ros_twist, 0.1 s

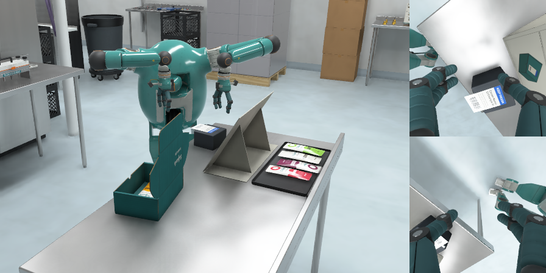R 338 -59 151, 0 0 -100, -96 -29 0, 67, tips 0 -43 145, 12 41 147, -12 41 147. L 386 222 149, 0 0 -100, 91 40 0, 67, tips 0 43 145, 12 -42 147, -12 -42 147. Base. Camera 2349 -131 797, -92 12 -37, 13 99 1

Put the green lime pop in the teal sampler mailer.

right_twist: {linear: {x: 0.000, y: 0.000, z: 0.000}, angular: {x: 0.00, y: 0.00, z: 0.00}}
right_gripper: {position: 0.067}
right_thumb: {thumb_x: 0.000, thumb_y: 0.000, thumb_z: 0.000}
right_index: {index_x: 0.000, index_y: 0.000, index_z: 0.000}
right_middle: {middle_x: 0.000, middle_y: 0.000, middle_z: 0.000}
left_twist: {linear: {x: 0.000, y: 0.000, z: 0.000}, angular: {x: 0.00, y: 0.00, z: 0.00}}
left_gripper: {position: 0.067}
left_thumb: {thumb_x: 0.000, thumb_y: 0.000, thumb_z: 0.000}
left_index: {index_x: 0.000, index_y: 0.000, index_z: 0.000}
left_middle: {middle_x: 0.000, middle_y: 0.000, middle_z: 0.000}
cmd_vel: {linear: {x: -0.147, y: 0.167}, angular: {z: -0.22}}
